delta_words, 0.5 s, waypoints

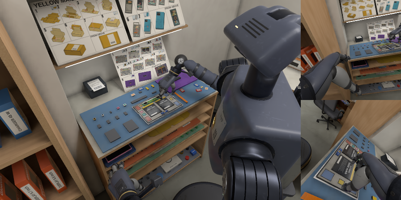R 71 757 898, -1 100 0, -82 -1 -57, 50, tips 15 0 124, 15 86 120, 6 43 75, -10 40 66, -21 39 59. L -93 672 354, 16 83 53, 71 27 -64, 96, tips 15 12 123, 21 -106 124, 4 -106 125, -13 -107 122, -28 -104 102. Camera 817, -2 66 75, 100 4 0

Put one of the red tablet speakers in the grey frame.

R right 30 down 1 away 34 ccw 1 close 29t502523482i502484487m500500500r500500499l500500499 L right 0
